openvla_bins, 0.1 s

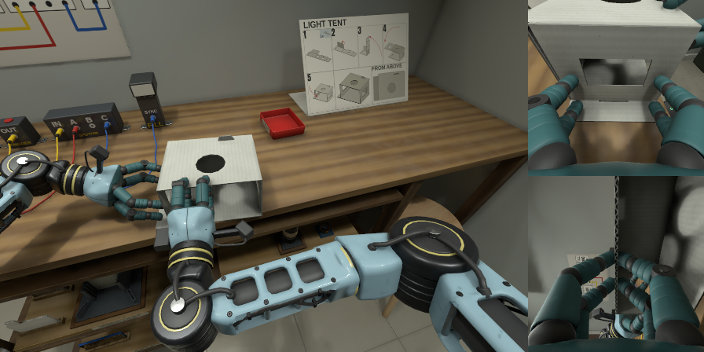R -125 17 437, -17 -68 72, 0 73 69, 0, tips 19 -6 130, 19 7 130, -19 6 130, -19 -6 130. L -225 35 518, 91 17 37, 16 68 -72, 86, tips 18 51 131, 19 -51 131, -19 -51 131, -19 52 131. Base. Head 13 43. Camera 426, 0 -73 -69

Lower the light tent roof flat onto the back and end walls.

128 128 128 128 128 128 0 128 128 128 128 128 128 128 128 128 128 128 128 128 128 128 128 128 128 193 128 128 128 128 128 128 128 128 128 128 128 128 128 128 128 128 128
